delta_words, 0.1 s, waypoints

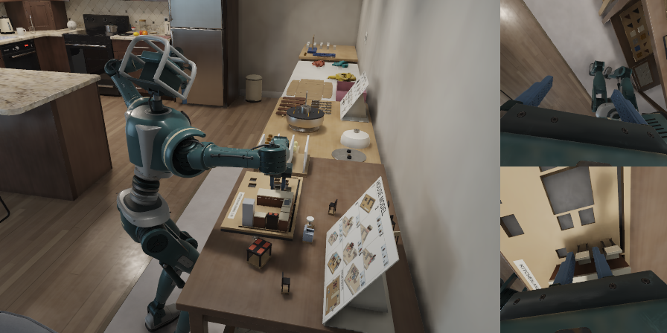R 126 795 1341, 0 100 0, 98 0 -21, 33. L -337 533 1759, 0 100 0, 55 0 -84, 110. Base. Camera 855, 1 46 89, 100 -1 0

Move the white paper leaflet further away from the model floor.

R up 18 tipaway 0 B500500500
